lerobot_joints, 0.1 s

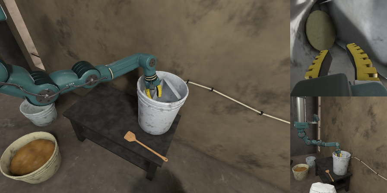R joints 20 38 36 19 -15 -84 -64, 505 -310 244, 5 -29 -96, 69 -68 25, 36. Torso joints 20. Base. Camera -103 -479 829, 68 26 -69, 44 -89 10
{"j1.pos": 20.1, "j2.pos": 37.8, "j3.pos": 35.8, "j4.pos": 18.9, "j5.pos": -14.8, "j6.pos": -83.9, "j7.pos": -63.5, "grip.pos": 39, "t1.pos": 19.7, "forward.pos": 0.0, "left.pos": 0.0, "turn_left.pos": 0.0}

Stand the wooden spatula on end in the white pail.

{"j1.pos": 20.2, "j2.pos": 38.6, "j3.pos": 39.5, "j4.pos": 21.3, "j5.pos": -14.7, "j6.pos": -90.6, "j7.pos": -64.9, "grip.pos": 38, "t1.pos": 21.7, "forward.pos": -0.1, "left.pos": 0.0, "turn_left.pos": 0.0}
